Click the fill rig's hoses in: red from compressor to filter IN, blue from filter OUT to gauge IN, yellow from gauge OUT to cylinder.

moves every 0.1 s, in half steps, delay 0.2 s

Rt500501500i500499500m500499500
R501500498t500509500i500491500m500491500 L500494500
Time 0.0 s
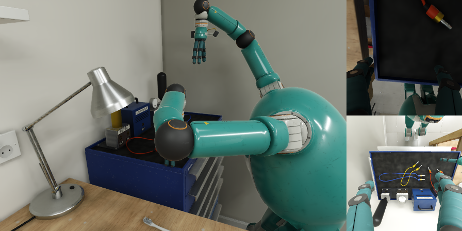C518 R531512520501600501466501406126t500425646i512574647m488574647e591489547 L501596439501600500535500594126t500575645i512426647m488426647e499548365

R503500497t500512500i500488500m500488500 L500486500
R509500493t500511500i500489500m500489500 L505462493
R517500490t500508499i500490499m500490499 L511432483
R518500488t500507500i500489500m500489500 L528428457
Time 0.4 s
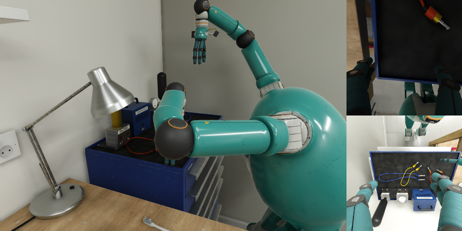C518 R532512520501600501466501406109t500436646i512562647m488562647e592489548 L501592439501600500535500594126t500575645i512426647m488426647e500546365

R512500492t500506500i500489500m500489500 L545446430
R507500494t500506500i500488500m500488500 L558466409
Rt500507500i500489500m500489500 L562478402
Rt500508500i500489500m500489500 L563484400
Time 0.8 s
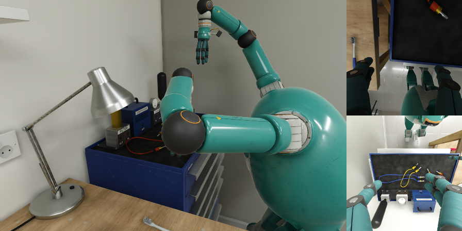C518 R535512518500600501466501406089t500444646i512550647m488550647e594488548 L509580425500600500535499594126t500575645i512426647m488426647e508539353

R499500502t500508500i500488500m500488500 L563486400
Rt500509500i500488500m500488500 L562486404
Rt500509500i500488500m500488500 L558486413
Rt500509500i500488500m500488500 L543490435
